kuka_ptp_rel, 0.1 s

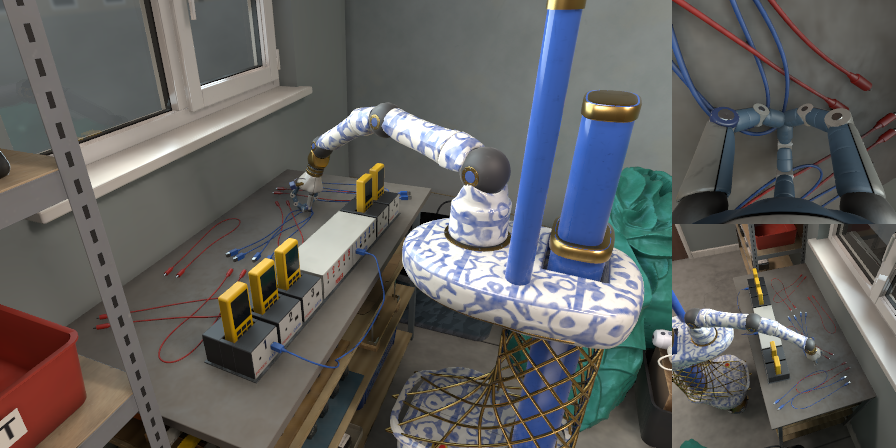R joints 26 75 5 48 12 43 12, 717 -223 762, 33 10 -94, 68 -71 17, 0, tips 0 -7 132, 5 3 134, -6 5 132. Torso joints 529. Base. Camera -124 1055 1501, 43 -77 -47, -88 -47 -4

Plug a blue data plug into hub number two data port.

PTP_REL {A1 -0.06, A2 -0.53, A3 -0.05, A4 0.28, A5 -0.01, A6 0.22, A7 0.15}
GRIP(19.2)
